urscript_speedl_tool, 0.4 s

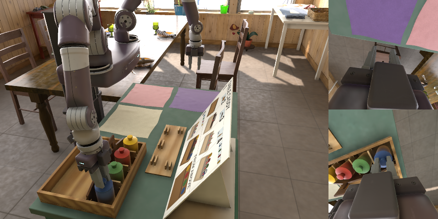R -202 577 539, 11 99 -5, -41 0 -91, 20. L 161 533 1338, 1 100 0, -97 1 24, 39. Base. Camera 1538, -1 52 85, 100 2 0

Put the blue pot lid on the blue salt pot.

speedl(in_tool([0.000, 0.001, 0.002, -0.01, 0.00, 0.00]), a=5) # right
rq_move(217) # right
speedl(in_tool([-0.001, 0.000, 0.000, 0.00, 0.00, 0.00]), a=5) # left
rq_move(150) # left
set_base([0.000, 0.000, 0.000])
